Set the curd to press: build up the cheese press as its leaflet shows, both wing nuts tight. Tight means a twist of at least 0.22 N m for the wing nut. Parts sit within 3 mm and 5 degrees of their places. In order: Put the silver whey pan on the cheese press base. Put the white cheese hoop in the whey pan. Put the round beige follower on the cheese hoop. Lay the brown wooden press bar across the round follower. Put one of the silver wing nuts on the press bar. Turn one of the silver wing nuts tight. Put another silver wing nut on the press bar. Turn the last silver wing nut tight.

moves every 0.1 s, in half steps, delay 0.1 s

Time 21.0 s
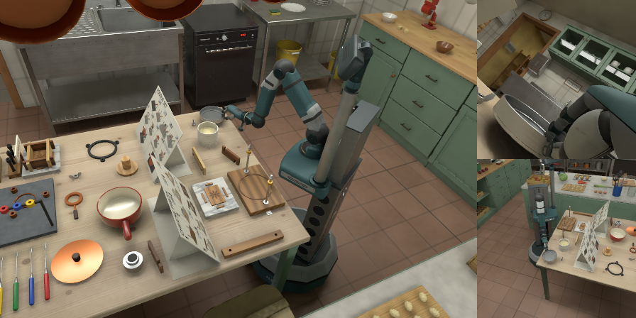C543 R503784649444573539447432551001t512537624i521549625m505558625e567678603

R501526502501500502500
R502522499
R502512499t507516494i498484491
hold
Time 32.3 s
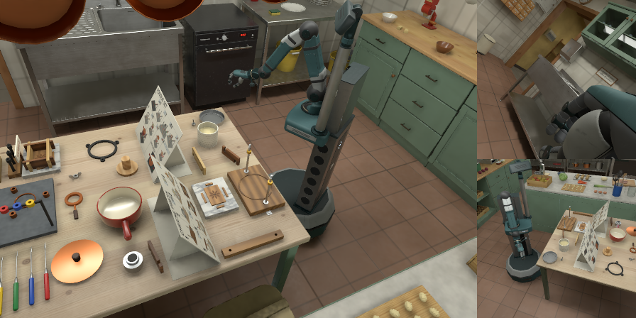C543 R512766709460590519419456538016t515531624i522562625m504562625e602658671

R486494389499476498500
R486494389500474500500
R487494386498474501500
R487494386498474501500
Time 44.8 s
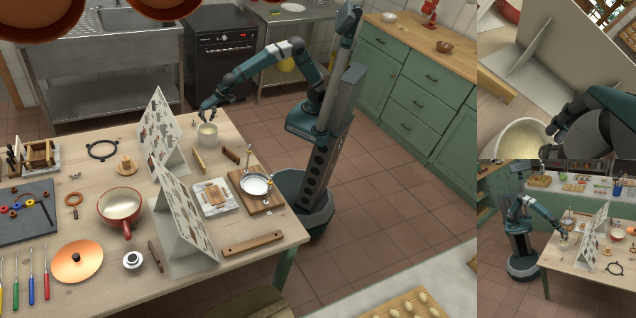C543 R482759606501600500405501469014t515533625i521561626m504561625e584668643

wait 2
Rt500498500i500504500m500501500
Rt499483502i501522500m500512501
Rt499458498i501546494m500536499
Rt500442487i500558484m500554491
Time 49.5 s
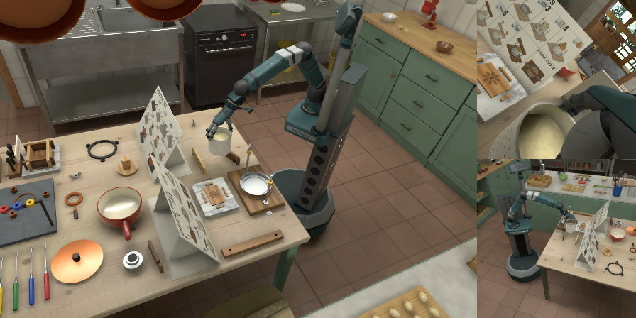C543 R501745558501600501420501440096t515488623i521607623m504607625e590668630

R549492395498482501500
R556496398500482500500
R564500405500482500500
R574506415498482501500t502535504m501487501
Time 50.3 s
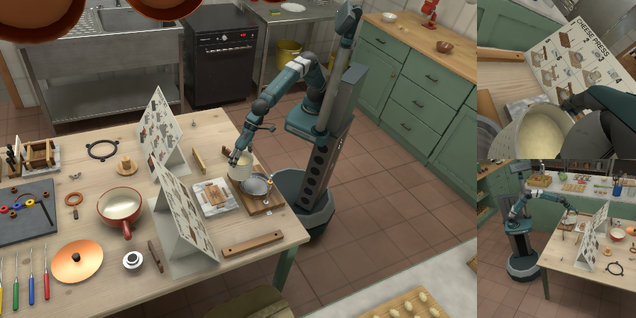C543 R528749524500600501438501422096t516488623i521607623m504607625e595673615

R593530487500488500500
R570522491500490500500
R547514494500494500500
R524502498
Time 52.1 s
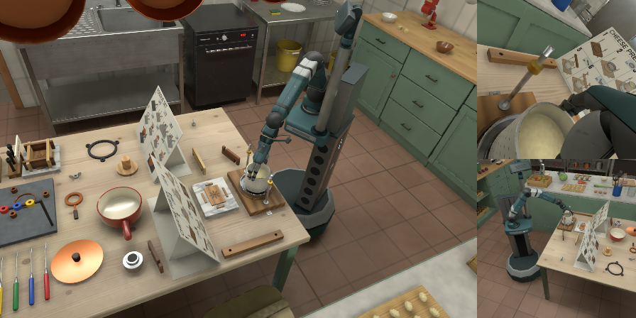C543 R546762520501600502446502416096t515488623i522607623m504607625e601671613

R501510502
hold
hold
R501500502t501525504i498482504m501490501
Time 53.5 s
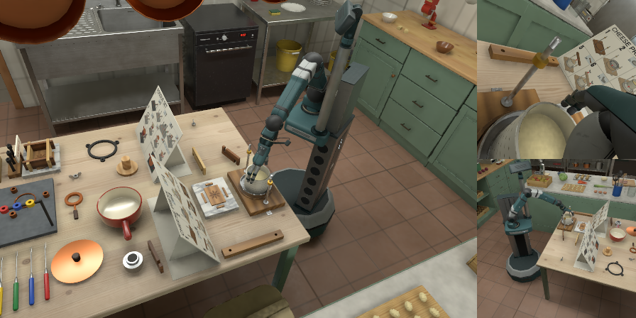C543 R546765520500600501446501416096t515477617i522617618m504616620e601672612

hold
R500478500
R500460500
R505460509500500500500
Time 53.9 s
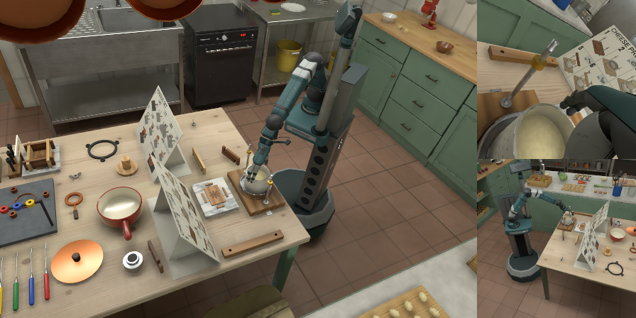C543 R546763520500600501446501416096t516478618i522615619m504615620e601672613

R514474522
R531482543
R547482563
R559482582
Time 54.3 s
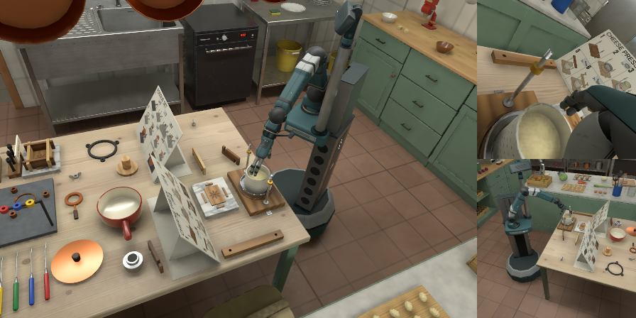C543 R550757526500600501446501416096t516478618i522615619m504615620e604667618

R563484593
R563490598
R560496599
R558506600
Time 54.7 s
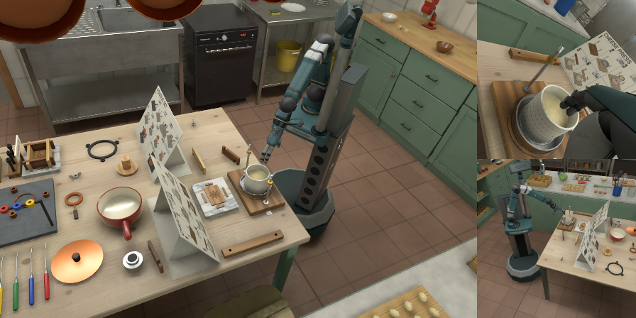C543 R563755545500600500446500416096t516478618i522615619m504615620e614658633

R556512601
R553514596502502499500
R549516587
R535514567
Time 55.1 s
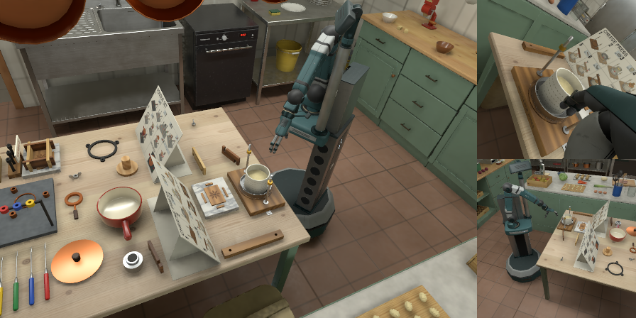C543 R574757565500600500446500416096t516478618i522615619m504615620e624653649

R523510545
R510504522
hold
hold
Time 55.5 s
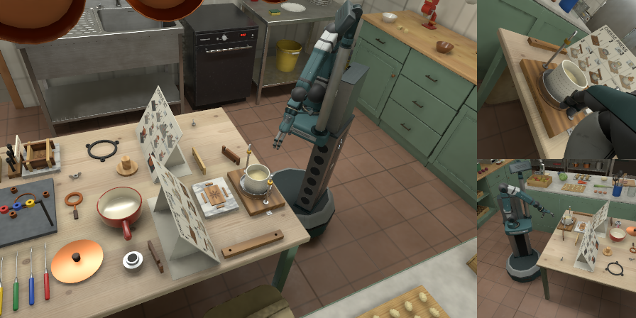C543 R578759573500600501445501416096t516478618i522615619m504615620e630653657

R500500500
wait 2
B501500497
B507500488
B516500476
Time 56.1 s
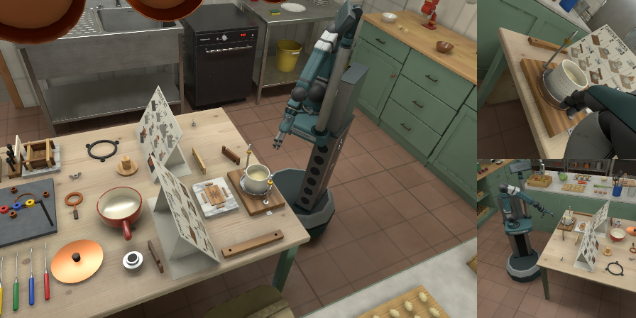C543 R578759573500600501445501416096t516478618i522615619m504615620e630653657

R497500504499502498500 B526499466
R497500504 B534499459
B540499450
B546498441
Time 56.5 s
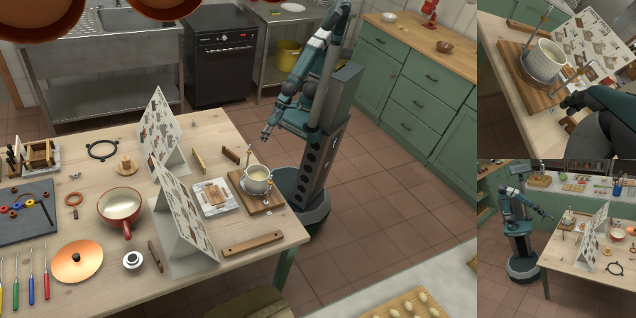C543 R562759587501600501435501424096t516478618i522615619m504615620e623653665

R498500501 B550498432
B553498428
B554498425
B554497423
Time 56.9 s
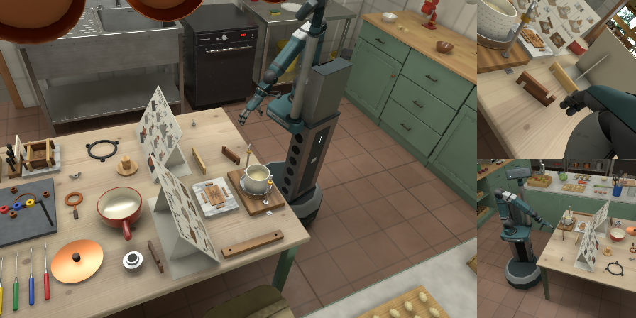C543 R536759617501600501422501438096t516478618i522615619m504615620e611653681

B551497424
B548498429
B543498437
B537499445
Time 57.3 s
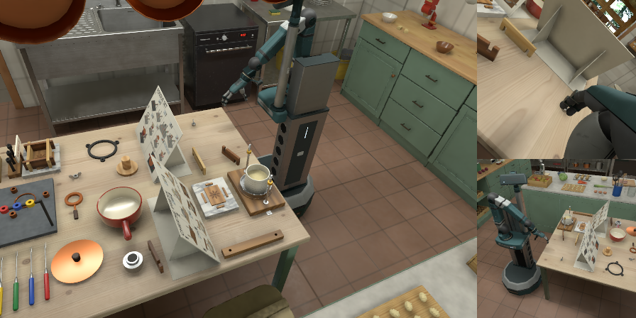C543 R515759655501600501410501456096t516478618i522615619m504615620e602653701

B529499456
B522500468
B513500480
R501500497 B505500492
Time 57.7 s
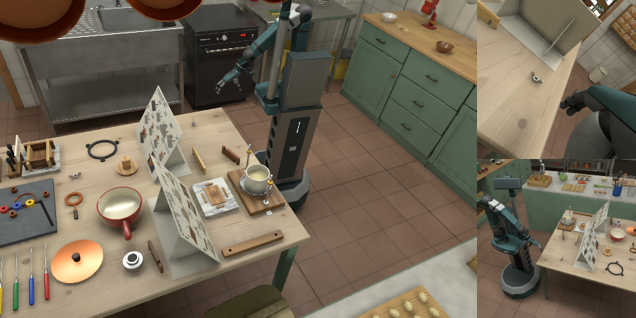C543 R507759680501600500405501468096t516478618i522615619m504615620e599653714

B503500501
B506501507
B512501512
B516501518
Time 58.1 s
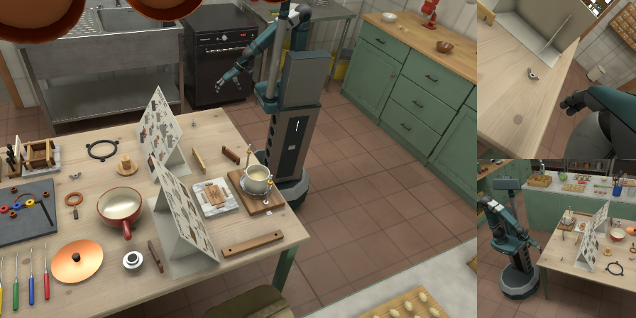C543 R506759682501600501405501469096t516478618i522615619m504615620e599653717

B521501524
R500498500500498500500 B525501531
B530501536
R500500500 B534502541
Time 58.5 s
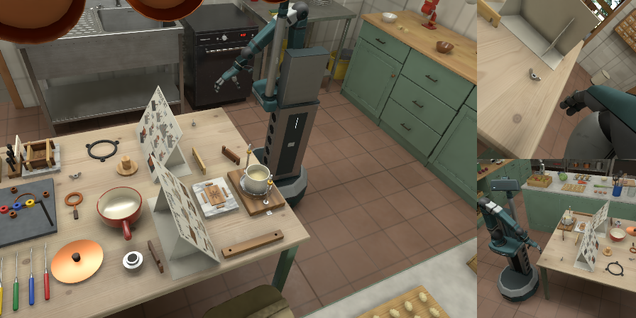C543 R505759684501600501407501462096t516478618i522615619m504615620e595653724

B538502545
B542502549
B546503552
B550503558
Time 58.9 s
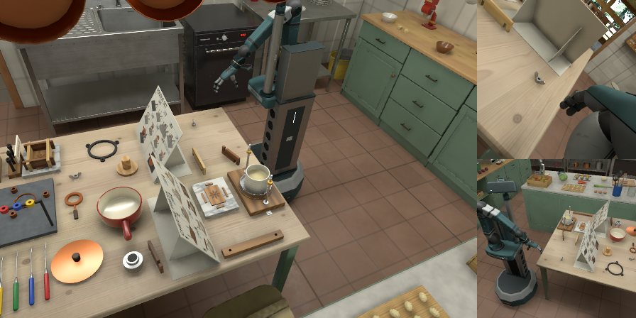C543 R503759685501600501413501451096t516478618i522615619m504615620e587653737

B553503561
R500500500 B556504564
B559504569
B563504572
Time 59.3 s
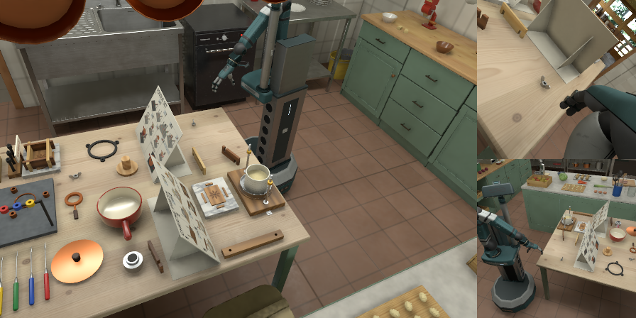C543 R499759688501600501423501436096t516478618i522615619m504615620e573653753

R500500500 B565505575
B567505579
B569506580
B572506582
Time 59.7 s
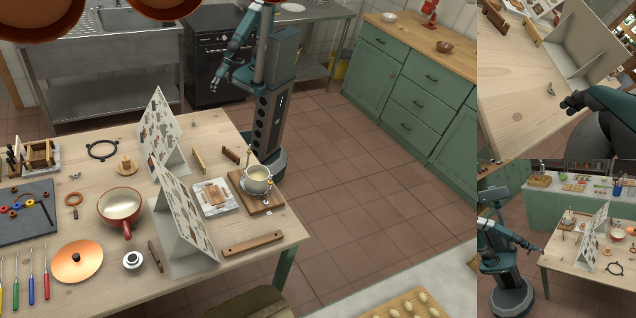C543 R495759690500600501439501421096t516478618i522615619m504615620e552653769

B573506585
B575506586
B576507588
B577507589
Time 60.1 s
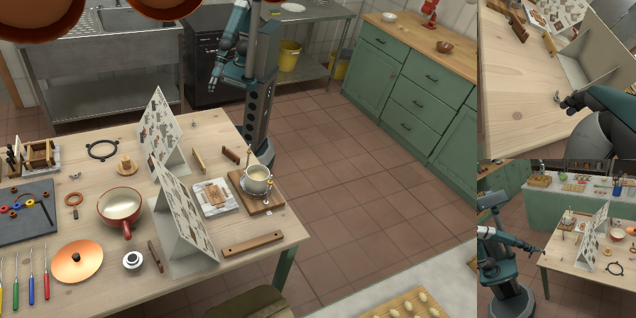C543 R489759691500600501460501408096t516478618i522615619m504615620e525653782

B577507589
R502500499 B577507589
B577507590
B578507590
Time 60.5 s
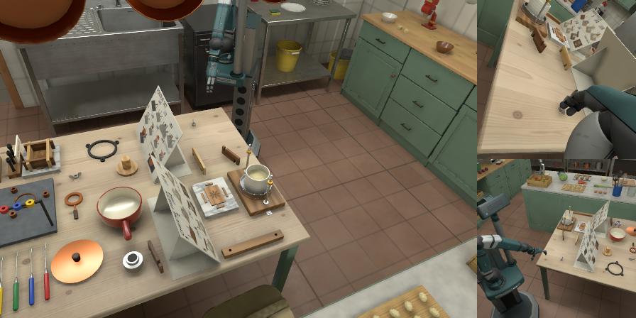C543 R482759690500600501485501401096t516478618i522615619m504615620e494653788

B577507589
B576507588
B575507587
B575507585
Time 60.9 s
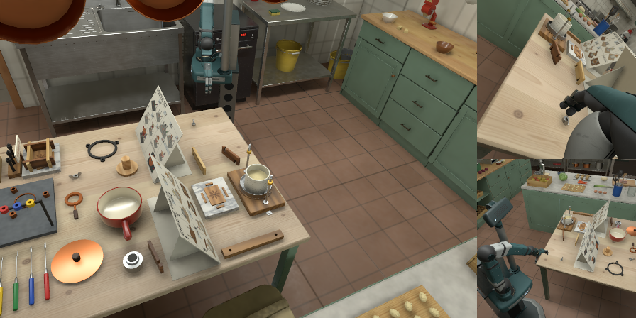C543 R476759688500600501511501401096t516478618i522615619m504615620e462653785

B573507583
B571506581
B569506577
B566505574
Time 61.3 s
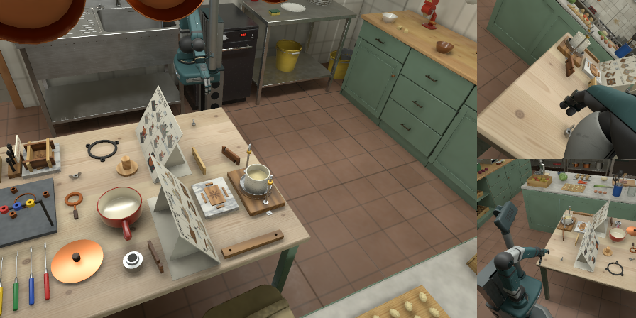C543 R471759685499600501536501407096t516478618i522615619m504615620e433653775

B564505571
B561505568
B559504565
B556504560
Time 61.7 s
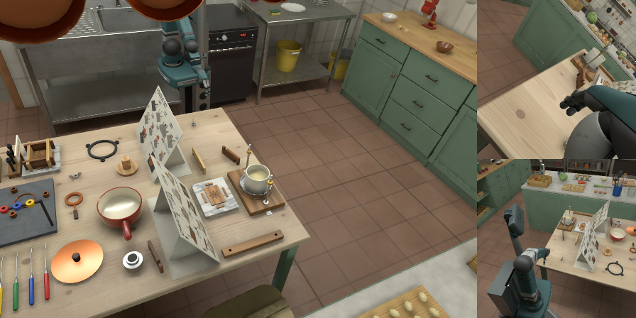C543 R468759681499600501556501417096t516478618i522615619m504615620e411653761

B553503556
R500500500 B549503552
B545502548
B541502544
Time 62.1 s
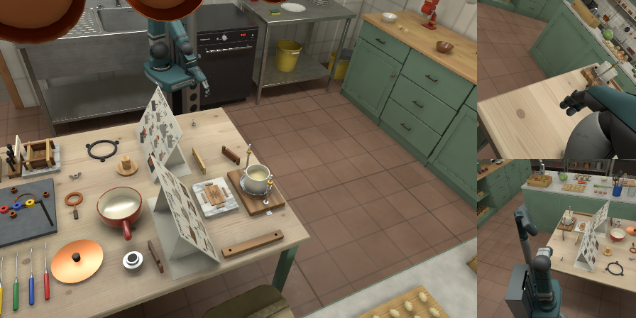C543 R466759676499600501570501428096t516478618i522615619m504615620e395653745

B537501539
R500500500 B534501535
B529501530
B525501526
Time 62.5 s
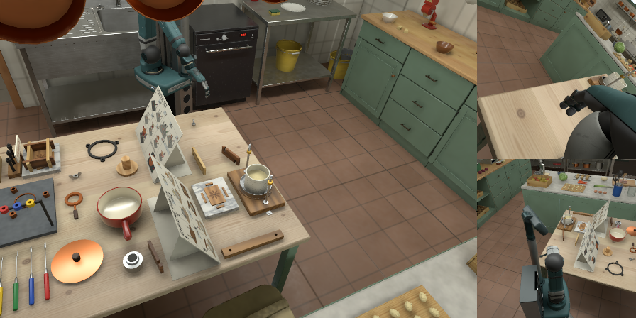C543 R464759673499600501578501438096t516478618i522615619m504615620e385653732

B521500520
R500500500500500500500 B517500516
R499500498 B512500513
B507500509
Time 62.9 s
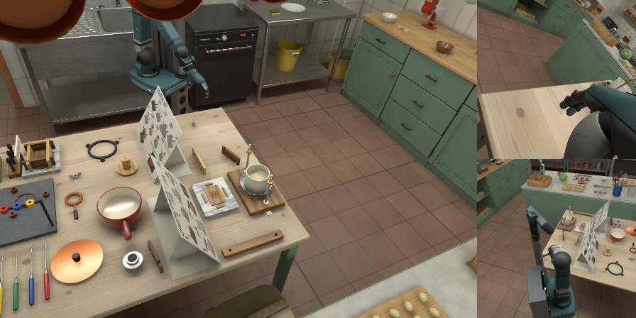C543 R463759671499600500582501443096t516478618i522615619m504615620e380653724

hold
hold
hold
R496482484500504500500t499504502i500496503m500494504 B500500500
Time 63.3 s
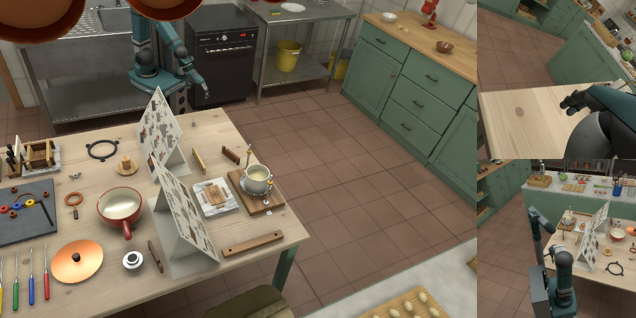C543 R463759670499600500583501444096t516478618i522615619m504615620e379653722

R490462466500510500500t499510505i500490506m500488505
R485442449500514500500i500489506m500488504
R480428436500518500500t500507504i500487504m500488502
R477420426500520500500t500508503i500489502m500487501
